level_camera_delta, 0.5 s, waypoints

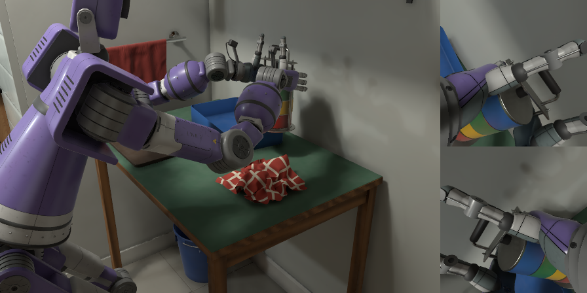R 176 408 1404, -28 15 95, 93 28 24, 96, tips 122 1 31, 26 139 103, 4 146 109, -15 146 93. L 193 412 1392, 94 15 -31, -27 -27 -92, 96, tips 122 -2 33, 27 -148 91, 4 -146 108, -15 -137 107. Base. Camera 1461, -1 43 90, 100 2 0

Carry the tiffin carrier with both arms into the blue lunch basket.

R407500575500489500500t501500499i500501500m500500500r502501497 L429496554501491500500t500502499i500499500m500500501r501503503 B500500500
